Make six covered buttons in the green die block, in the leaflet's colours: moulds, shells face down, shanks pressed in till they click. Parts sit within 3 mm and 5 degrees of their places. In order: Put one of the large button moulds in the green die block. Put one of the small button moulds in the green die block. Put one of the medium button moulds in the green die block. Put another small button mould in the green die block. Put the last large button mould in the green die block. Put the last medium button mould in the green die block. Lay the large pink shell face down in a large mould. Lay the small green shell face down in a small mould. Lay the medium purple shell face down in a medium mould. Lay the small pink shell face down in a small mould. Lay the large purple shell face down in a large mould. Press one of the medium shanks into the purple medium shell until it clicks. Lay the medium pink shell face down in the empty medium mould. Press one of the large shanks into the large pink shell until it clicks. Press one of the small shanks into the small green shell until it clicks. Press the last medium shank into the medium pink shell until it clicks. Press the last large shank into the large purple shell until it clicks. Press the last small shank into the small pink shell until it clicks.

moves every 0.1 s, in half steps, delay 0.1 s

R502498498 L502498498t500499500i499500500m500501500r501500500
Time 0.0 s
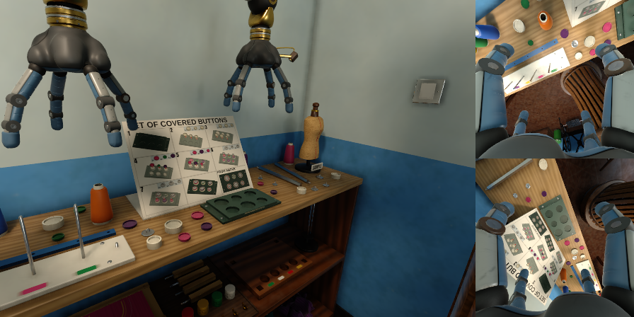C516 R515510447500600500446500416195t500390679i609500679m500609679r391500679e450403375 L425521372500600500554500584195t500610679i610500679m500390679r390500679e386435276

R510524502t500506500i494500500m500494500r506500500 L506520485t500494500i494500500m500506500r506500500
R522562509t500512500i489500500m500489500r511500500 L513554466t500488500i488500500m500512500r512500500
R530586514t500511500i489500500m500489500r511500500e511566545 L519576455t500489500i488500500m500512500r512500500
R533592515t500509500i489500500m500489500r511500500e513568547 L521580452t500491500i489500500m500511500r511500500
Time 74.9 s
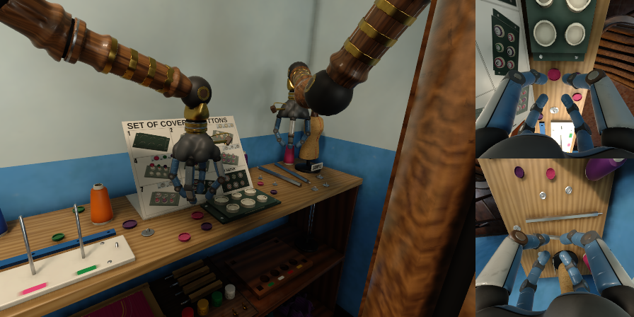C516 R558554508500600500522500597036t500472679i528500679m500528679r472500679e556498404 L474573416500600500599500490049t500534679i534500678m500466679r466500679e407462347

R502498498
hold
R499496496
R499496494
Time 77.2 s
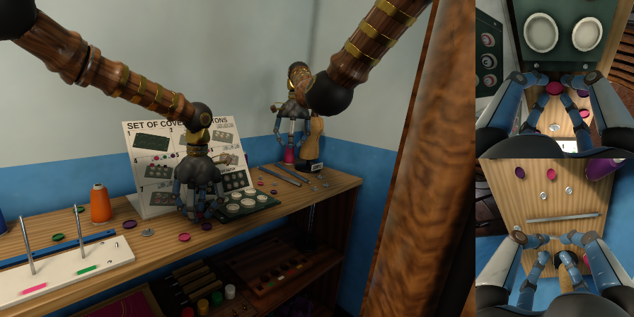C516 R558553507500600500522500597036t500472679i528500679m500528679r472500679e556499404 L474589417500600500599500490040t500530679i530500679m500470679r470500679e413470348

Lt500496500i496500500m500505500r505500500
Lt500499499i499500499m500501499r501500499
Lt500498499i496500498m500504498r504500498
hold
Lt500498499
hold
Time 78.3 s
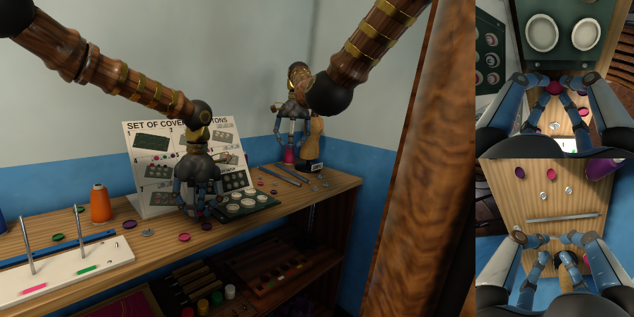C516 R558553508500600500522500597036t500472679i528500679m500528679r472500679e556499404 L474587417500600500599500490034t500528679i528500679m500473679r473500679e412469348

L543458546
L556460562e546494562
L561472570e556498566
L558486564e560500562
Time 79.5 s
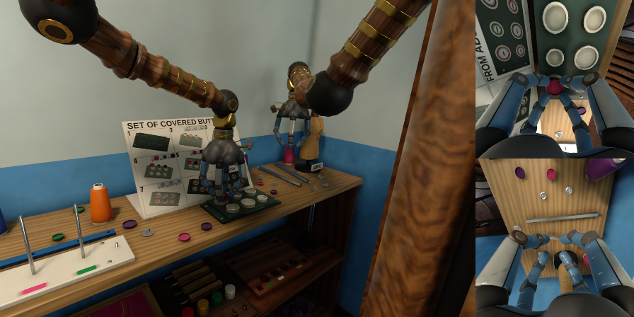C516 R558553507500600500522500597036t500472679i528500679m500528679r472500679e556499404 L491581436500600500599500490034t500528679i528500679m500473679r474500679e427468365

L497508496
L497506496
L500504498
L500504498
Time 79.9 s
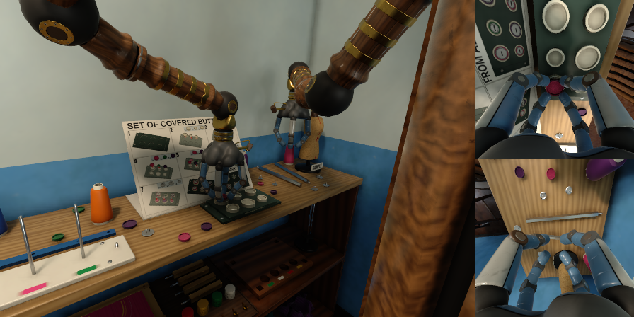C516 R558553508500600500522500597036t500472679i528500679m500528679r472500679e556499404 L491582436500600500599500490034t500528679i528500679m500473679r474500679e427469365

L500504498
L500502498
hold
hold
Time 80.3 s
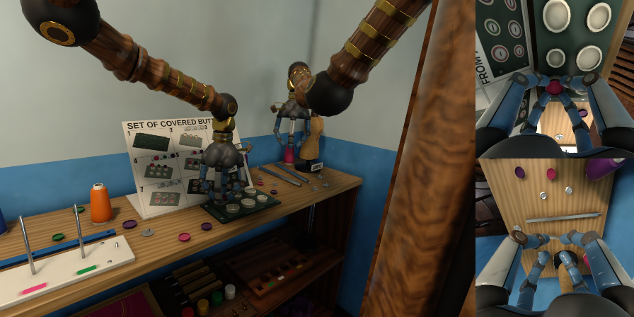C516 R558553508500600500522500597036t500472679i528500679m500528679r472500679e556499404 L491583437500600500599500490034t500528679i528500679m500473679r474500679e428469365

Lt500499499i498500499m500502499r501500499
L500498498t500501500i499500500m500501500r500500501
L502496498i501500500m500499500r499500500
L502494498t500502500i502500500m500498500r498500500
L500484498t500502500i503500500m500497500r498500499
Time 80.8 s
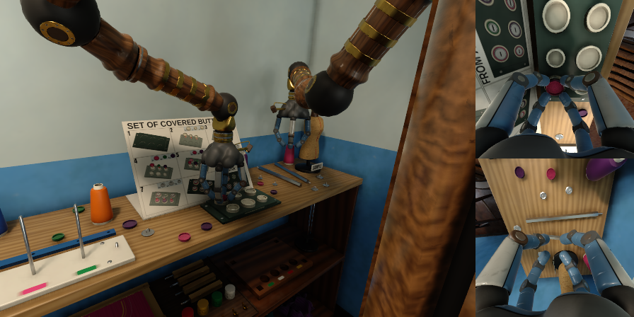C516 R558554508500600500522500597036t500472679i528500679m500528679r472500679e556499404 L491583437500600500599500490036t500529679i528500679m500473679r472500679e428469365

L493472493t500502500i503500500m500497500r497500500
L466464475i502500500m500497500r497500500
L437460455t500501500
L419464443e431478442
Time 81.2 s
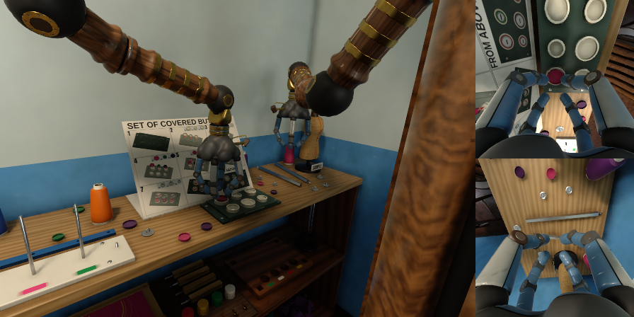C516 R558554508500600500522500597036t500472679i528500679m500528679r472500679e556499404 L486577433500600501599500490041t500531679i531500679m500470679r470500679e423466363

L414474440m500499500r499500500e433480433
L412480438e437478433
L412482440e441476432
L414484440e447474433
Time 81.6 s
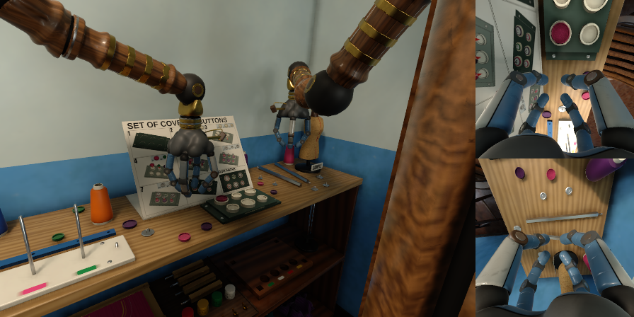C516 R558553507500600500522500597036t500472679i528500679m500528679r472500679e556498404 L466571421500600501599500490043t500531679i531500679m500469679r469500679e407461348

L412484440e451472432
L412484440e455472430
L414486440
L414484440
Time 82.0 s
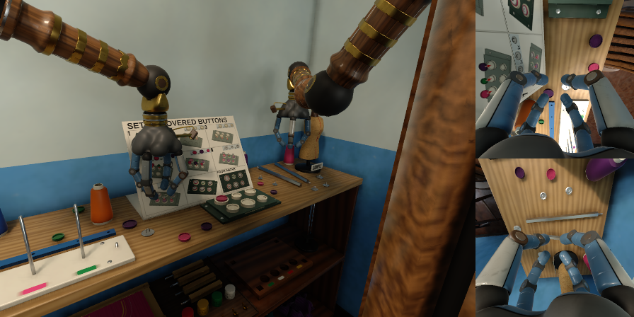C516 R558553507500600500522500597036t500472679i528500679m500528679r472500679e556498404 L447567408500600501599500490043t500531679i531500679m500468679r468500679e394455330

L414486440
L414486440e471468430
L416488440e477472429
L414492442e480468434
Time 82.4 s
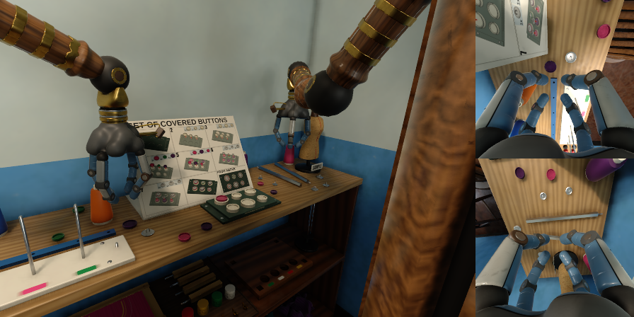C516 R557553507500600500522500597036t500472679i528500679m500528679r472500679e556499404 L427565394500600501599500490043t500531679i531500679m500468679r468500679e386447313

L411498445e485472442
L411512457e491482455
L409524471e498496472
L413536487e503510493
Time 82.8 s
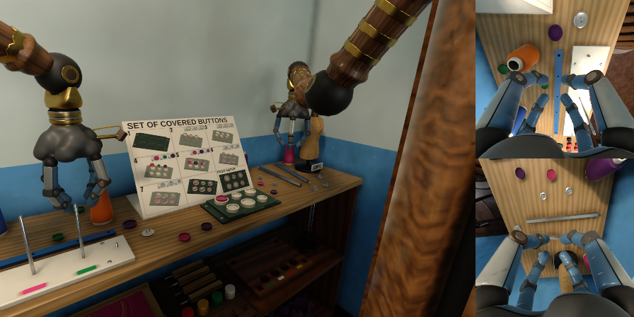C516 R557553507500600500522500597036t500472679i528500679m500528679r472500679e556498404 L406566384500600500599500490043t500531679i531500679m500468679r468500679e383441299

L427540499e505516509
L460524502e505516509
L488504500e503508506
L502496498e501502506
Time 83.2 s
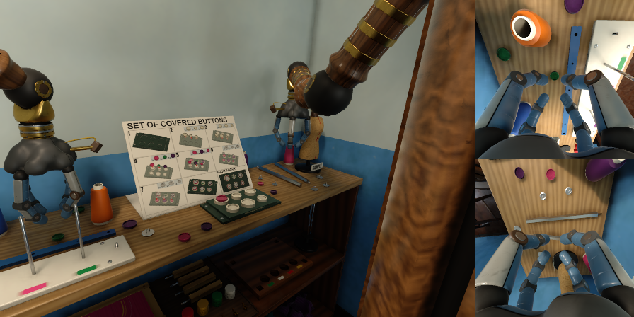C516 R557553508500600500522500597036t500472679i528500679m500528679r472500679e556498404 L393573383501600500599499490043t500531679i531500679m500468679r468500679e383443298

hold
hold
hold
L504498501
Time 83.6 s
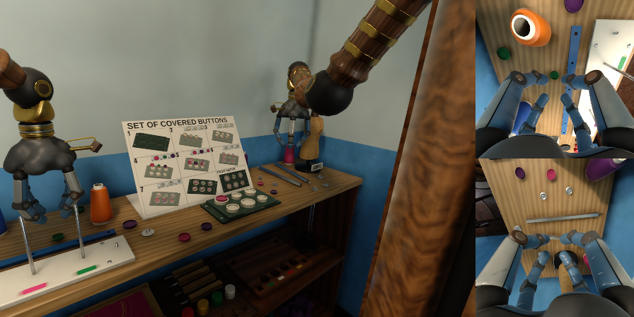C516 R558553507500600500522500597036t500472679i528500679m500528679r472500679e556498404 L393573383500600500599500490043t500531679i531500679m500468679r468500679e383443297

hold
hold
hold
L502544500m500501500
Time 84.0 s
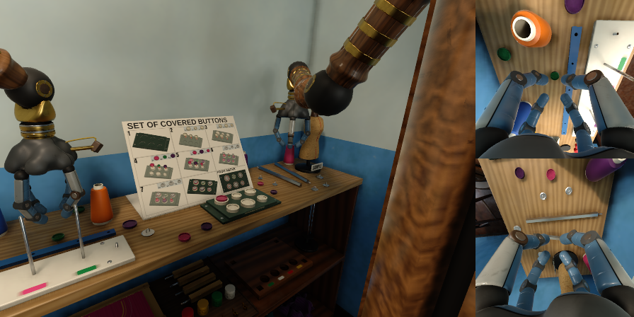C516 R557553507500600500522500597036t500472679i528500679m500528679r472500679e556498404 L393573383500600500599500490043t500531679i531500679m500468679r468500679e383443298

L502584500t500493497i490500495m500511495r510500495
L504574499t500498500i498500500m500502500r502500500
L502540500t500495498i493500497m500507497r507500497
L504518497t500488494i482500491m500518491r518500491
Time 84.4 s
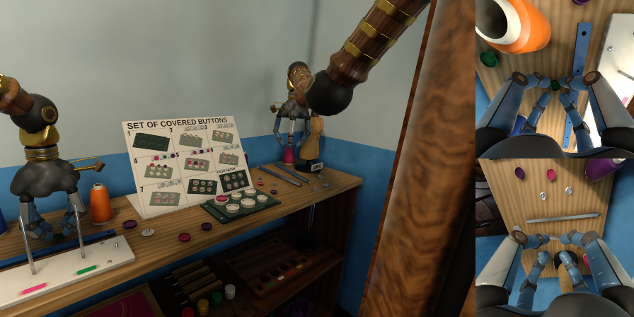C516 R557553507500600500522500597036t500472679i528500679m500528679r472500679e556498404 L393587384500600500599500490034t500528677i527500677m500474677r473500677e386451301

L504510497t500501501i501500501m500499501r499500501
Lt500495498i492500497m500508497r508500497
Lm500503499
Lt500504503i508500504m500492504r492500504
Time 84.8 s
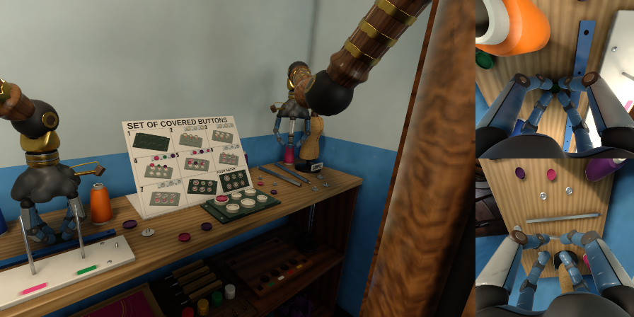C516 R558553507500600500522500597036t500472679i528500679m500528679r472500679e556498404 L393589383500600500599500490022t500523676i519500674m500481674r480500674e387453302

Lt500507504i511500506m500488506r489500506
Li508500504m500491504r492500504
Lt500501500i500500501m500500501r500500501
L504500499t500499500i497500499m500503499r503500499
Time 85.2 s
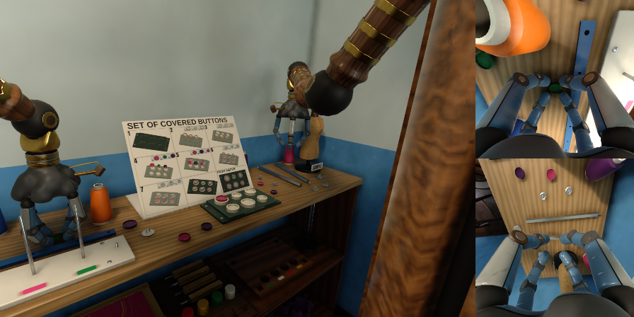C516 R557553507500600500522500597036t500472679i528500679m500528679r472500679e556498404 L393589384500600500599500490034t500527678i527500678m500473678r473500678e387453302

hold
Lt500499500
Lm500501500
Li499500500m500501500
R502498500
Lm500501500
Lr501500500
L502498500
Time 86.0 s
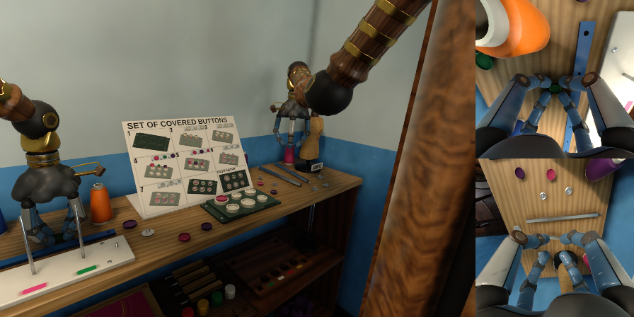C516 R557553507500600500522500597036t500472679i528500679m500528679r472500679e556498404 L393589384500600500599500490029t500526678i523500678m500477678r476500678e387453302

Lt500499500
hold
hold
Li499500500m500501500
Lr501500500
hold
hold
hold
Lt500499500
hold
hold
Li499500500m500501500
Lr501500500
hold
hold
hold
Lt500499500
hold
hold
Li499500500m500501500r501500500
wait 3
L504500497
hold
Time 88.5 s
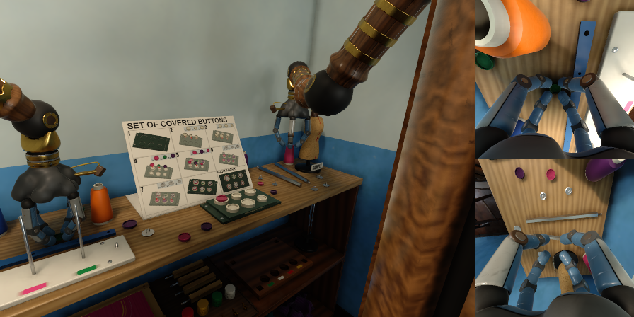C516 R557553507500600500522500597036t500472679i528500679m500528679r472500679e556498404 L393589384500600500599500490024t500523678i522500678m500479678r478500678e387453302

hold
L502500500
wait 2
L502488500
L506476497
L515460492
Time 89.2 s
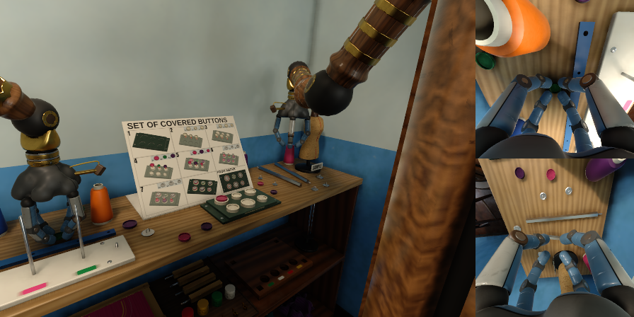C516 R557553508500600500522500597036t500472679i528500679m500528679r472500679e556498404 L393587384500600500599500490024t500523678i522500678m500479678r478500678e387452302

L530446485
L549432489
L566428498e489470494
L579438514e494482517
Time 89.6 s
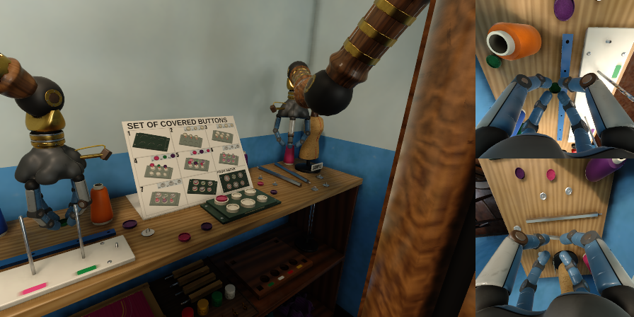C516 R557553507500600500522500597036t500472679i528500679m500528679r472500679e556498404 L401575382500600501599501490024t500523678i522500678m500479678r478500678e384445298

L590454535e500496542
L593470551e510514563
L592484559e515524575
L590494561e520526582
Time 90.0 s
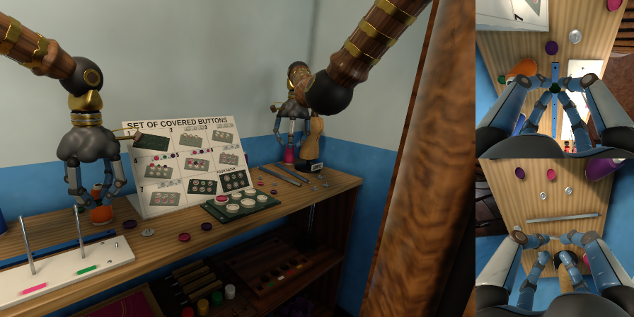C516 R557553508500600500522500597036t500472679i528500679m500528679r472500679e556498404 L420566390500600500599500490024t500523678i522500678m500479678r478500678e384443305

L592502561e529536583
L592506559
L594508559
L592508559
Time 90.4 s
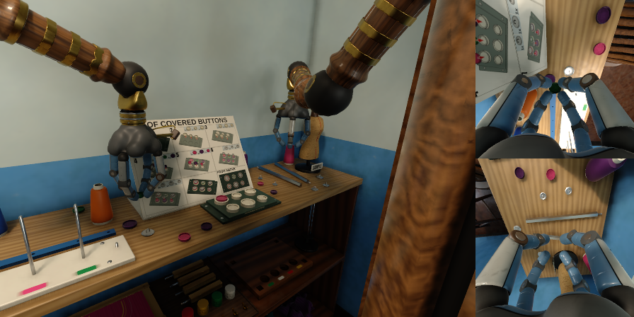C516 R557553508500600500522500597036t500472679i528500679m500528679r472500679e556498404 L440567404500600500600500490024t500523678i522500678m500479678r478500678e390450322

L592510559e548536580
L591512557e552536577
L591512557e556532578
L591510557e560528576
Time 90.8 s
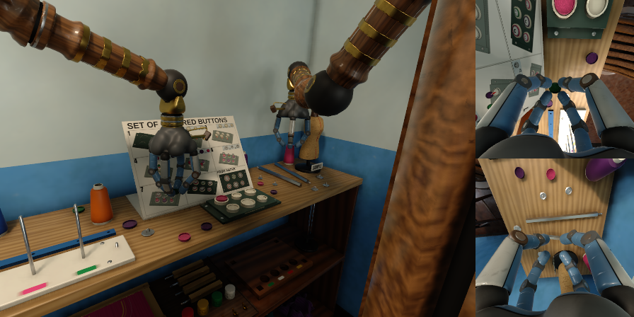C516 R558553508500600500522500597036t500472679i528500679m500528679r472500679e556498404 L461570417500600499600500490024t500523678i522500678m500479678r478500678e400457340

L591510557e566524575
L591510557e570524572
L590510557
L590512557
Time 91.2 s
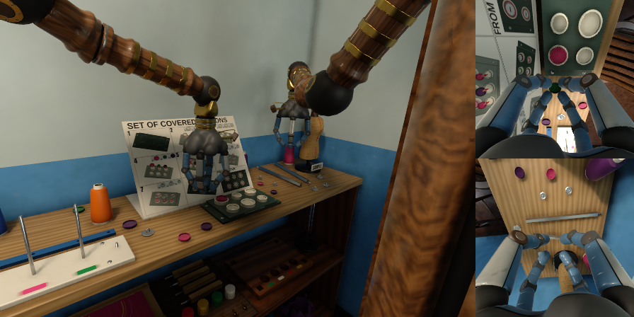C516 R558553508500600500522500597036t500472679i528500679m500528679r472500679e556498404 L481573430500600499600500490024t500523678i522500678m500479678r478500678e414463357

L588510560
L583510556
L574512550
L545518528
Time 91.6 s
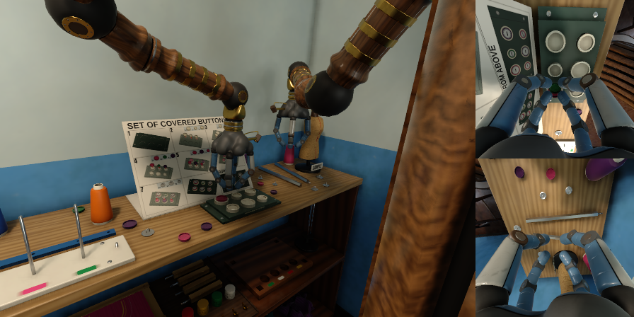C516 R558553508500600500522500597036t500472679i528500679m500528679r472500679e556499404 L500576444500600499600500490024t500523678i522500678m500479678r478500678e432465372

L513524508e525518502
L496522499
L495514495
hold
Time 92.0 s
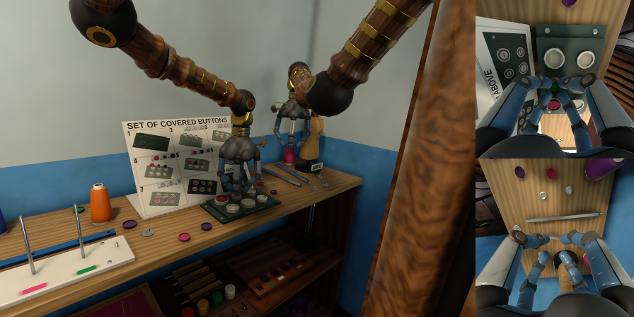C516 R558553508500600500522500597036t500472679i528500679m500528679r472500679e556499404 L504581446500600500599500490024t500523678i522500678m500479678r478500678e440468375

hold
hold
hold
hold
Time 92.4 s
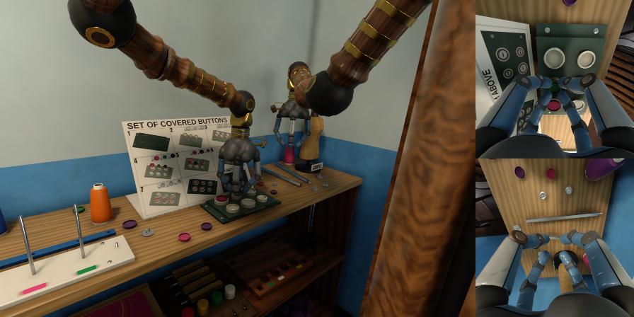C516 R558553508500600500522500597036t500472679i528500679m500528679r472500679e556498404 L504581446500600500599500490024t500523678i522500678m500479678r478500678e440468375

L495498497
hold
hold
L499498496
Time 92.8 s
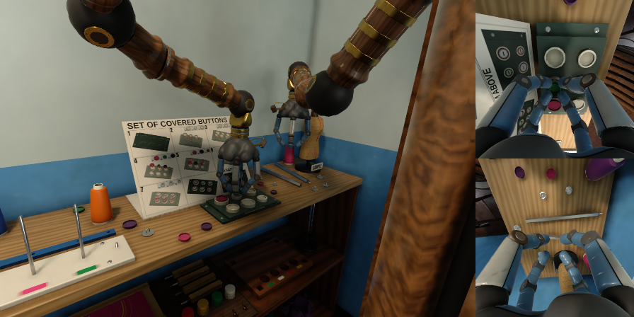C516 R558553508500600500522500597036t500472679i528500679m500528679r472500679e556498404 L503581446500600500599500490024t500523678i522500678m500479678r478500678e439468375

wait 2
L500502498
L498504498
L497506496
L499504496
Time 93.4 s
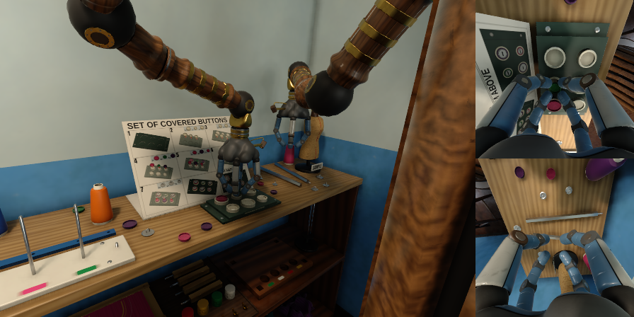C516 R558553508500600500522500597036t500472679i528500679m500528679r472500679e556498404 L503582446500600500599500490024t500523678i522500678m500479678r478500678e440468375

L499506496
L500506498
hold
hold
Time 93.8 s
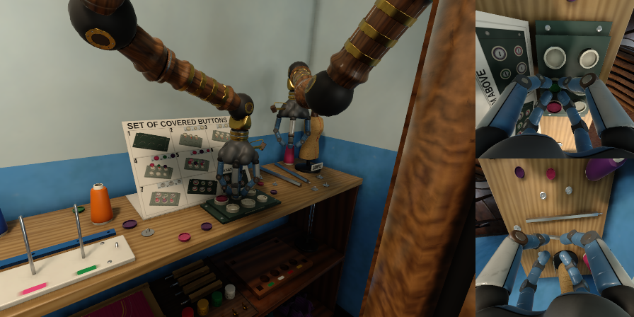C516 R558553508500600500522500597036t500472679i528500679m500528679r472500679e556498404 L503583446500600500599500490024t500523678i521500678m500479678r478500678e440469374

L499500496
hold
hold
hold
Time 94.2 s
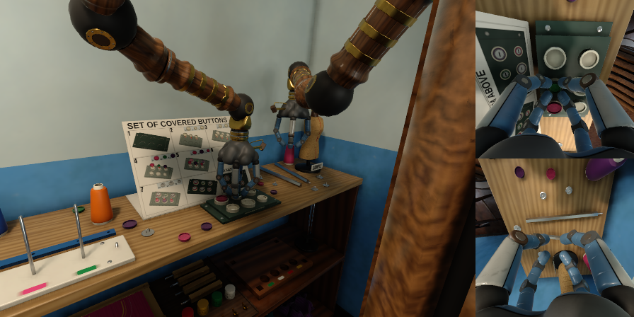C516 R558553508500600500522500597036t500472679i528500679m500528679r472500679e556498404 L503583446500600500599500490024t500523678i521500678m500479678r478500678e440469374

L499498496
L500496498t500503500i504500500m500496500r496500500
L500496498t500507501i508500501m500491501r492500501
L500494498t500508501i509500501m500490501r491500501
L499484496i507500501
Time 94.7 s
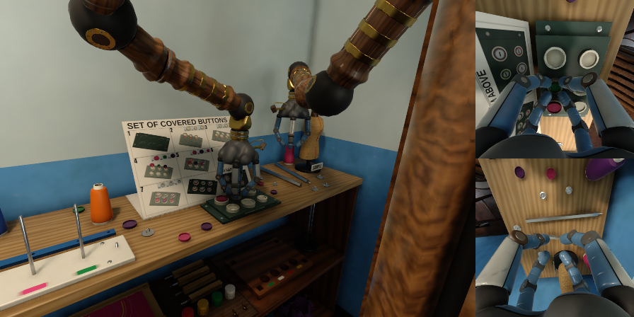C516 R558553508500600500522500597036t500472679i528500679m500528679r472500679e556498404 L503583446500600500599500490030t500526678i524500678m500476678r475500678e440469375

L497474492
L485468466
L470470438
L462480421
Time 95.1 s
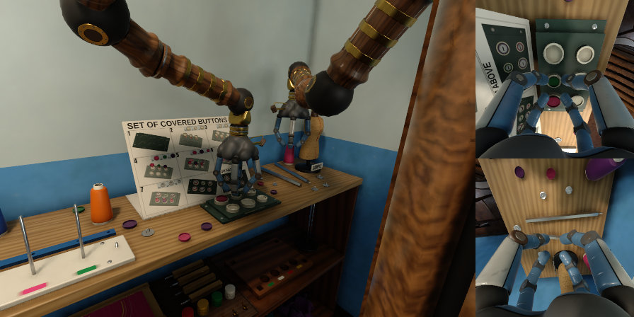C516 R558554508500600500522500597036t500472679i528500679m500528679r472500679e556498404 L502578443500600500599500490043t500531679i531500679m500469679r469500679e435467373

L461490413e439504442
L463492413e442504440
L463492415e447500443
L463492415e449494443
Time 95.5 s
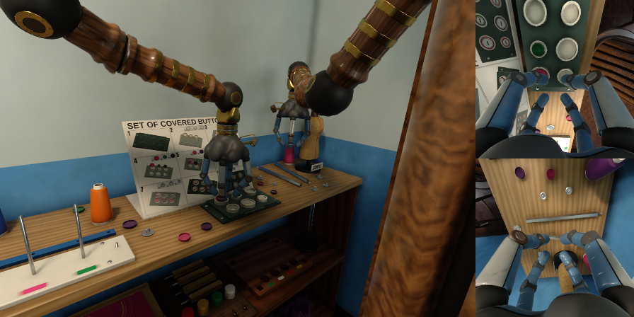C516 R558553508500600500522500597036t500472679i528500679m500528679r472500679e556498404 L493575425500600501599500490043t500531679i531500679m500469679r469500679e420467360

L463492415e451492443
L463492419e455490446
L469494428e462490451
L482496458
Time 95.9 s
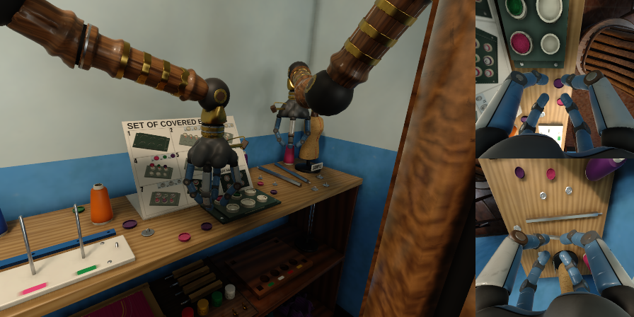C516 R558553508500600500522500597036t500472679i528500679m500528679r472500679e556498404 L485573407500600501599500490043t500531679i531500679m500469679r469500679e408465346

hold
L502500498
L502500500
hold
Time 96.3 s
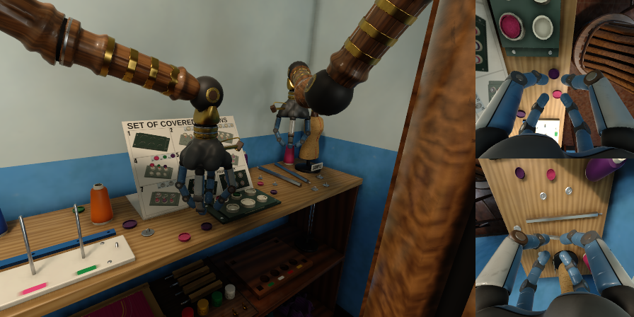C516 R558553508500600500522500597036t500472679i528500679m500528679r472500679e556498404 L482573401500600500599500490043t500531679i531500679m500469679r469500679e406464342

hold
L503542504
L505582509
L505572505e529538504
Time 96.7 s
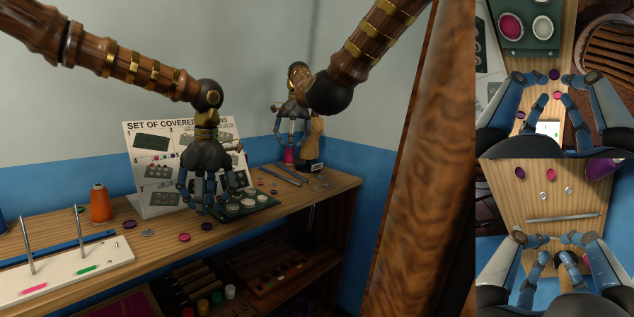C516 R558553507500600500522500597036t500472679i528500679m500528679r472500679e556498404 L482577402500600500599500490043t500531679i531500679m500469679r469500679e407466343

L502540500
L500522498
L500512498
L502506498
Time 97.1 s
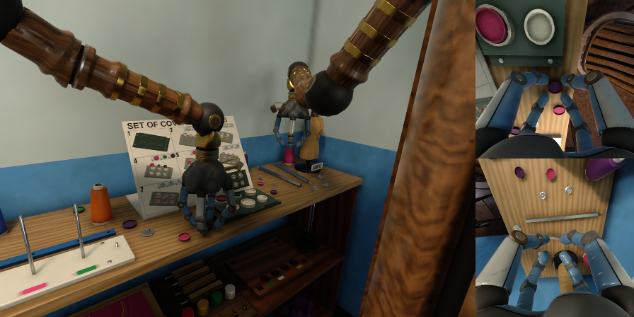C516 R558553508500600500522500597036t500472679i528500679m500528679r472500679e556498404 L483588403500600500599500490043t500531679i531500679m500469679r469500679e411471343

hold
hold
Lt500495500i495500500m500505500r505500500
hold
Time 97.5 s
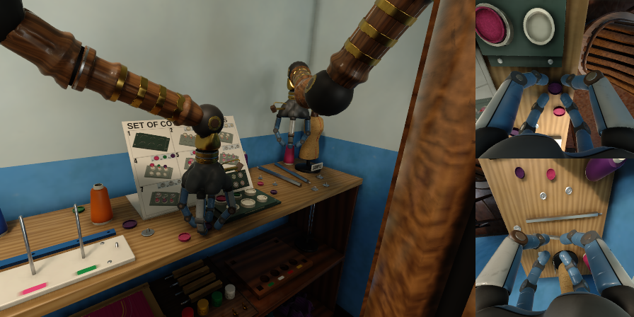C516 R558553508500600500522500597036t500472679i528500679m500528679r472500679e556498404 L483589403500600500599500490042t500531679i531500679m500469679r469500679e411472343

Lt500495500i495500500m500505500r505500500
Lt500495500i495500500m500505500r505500500
Lt500495500i495500500m500505500r505500500
Lt500495500i495500500m500505500r505500500
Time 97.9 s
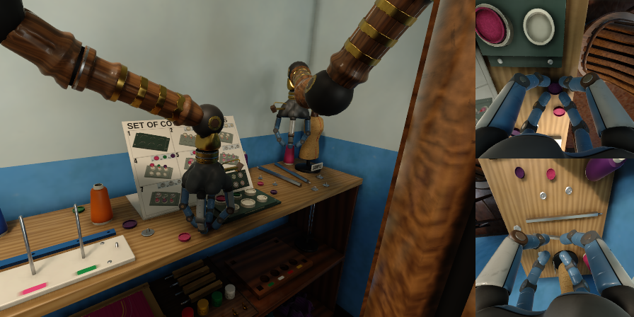C516 R558553508500600500522500597036t500472679i528500679m500528679r472500679e556498404 L483589403500600500599500490030t500525679i525500679m500475679r475500679e411472343

Lt500500499i498500500m500501500r501500500
Lt500497499i496500498m500504498r504500498
Lt500497498
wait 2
L500490498t500498499
L502478500
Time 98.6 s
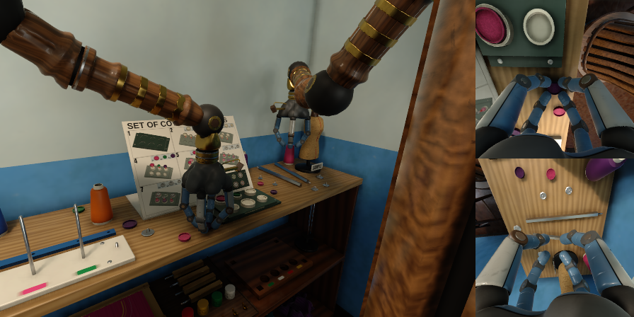C516 R558553508500600500522500597036t500472679i528500679m500528679r472500679e556498404 L483589403500600500599500490027t500523679i524500679m500476679r476500679e411472343

L513468516
L523462535
L537460555
L547460572e541496561
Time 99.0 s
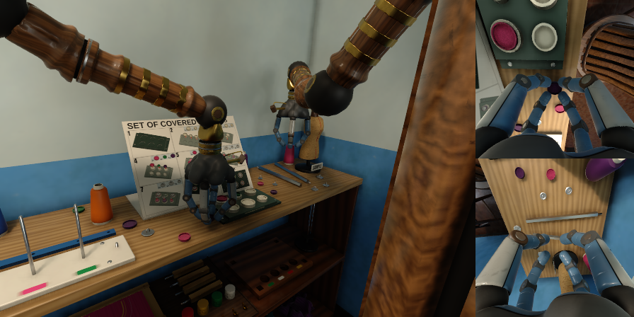C516 R558553507500600500522500597036t500472679i528500679m500528679r472500679e556498404 L485583407500600500599500490028t500523679i524500679m500476679r476500679e412469347

L553470583e555500567
L556482587e563500571
L556492587e571500570
L556496587
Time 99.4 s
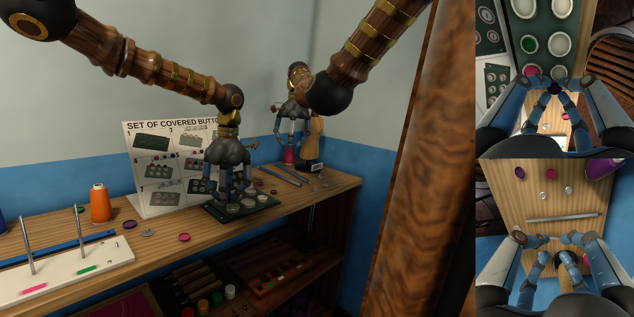C516 R558553508500600500522500597036t500472679i528500679m500528679r472500679e556498404 L496576425500600499599500490028t500523679i524500679m500476679r476500679e423468362

L556498587
L554498587
L551496583
L546498574
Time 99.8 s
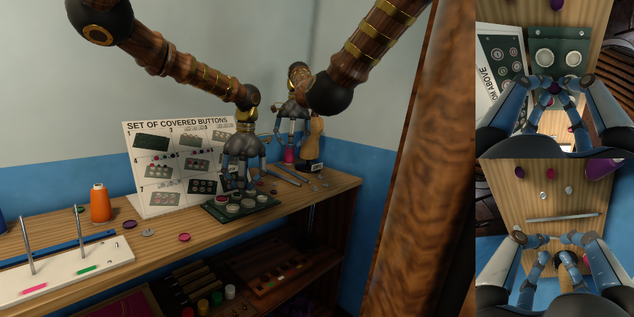C516 R558553508500600500522500597036t500472679i528500679m500528679r472500679e556498404 L509576445500600499599500490028t500523679i524500679m500476679r476500679e441467377

L527512544
L506524511
L495522497
L495512495
